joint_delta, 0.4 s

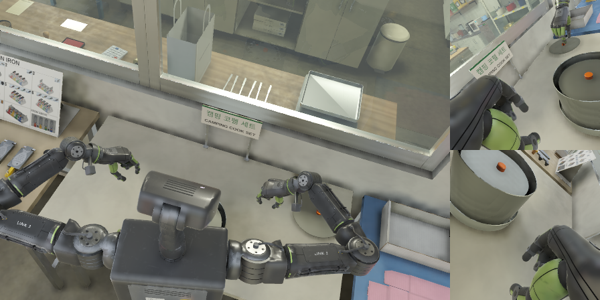R joints 68 84 -75 112 117 -60 -57, 370 -307 171, 0 2 -100, 27 96 2, 23, tips 14 21 124, 15 73 125, 7 43 74, -10 40 66, -21 39 59. L joints 86 82 -78 123 122 -52 -20, 365 195 290, -8 -32 -94, -54 81 -23, 21, tips 15 -22 124, 15 -71 125, 6 -44 74, -10 -40 66, -21 -39 59. Torso joints 453. Base. Camera -393 -66 1441, 62 -4 -78, 5 -99 9

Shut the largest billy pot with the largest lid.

R456518498344552512402501t500500500i500500500m499500499r500500500l500500500 L488495506483558483434500t500500500i500500500m500501499r500500500l500500500 B500500500
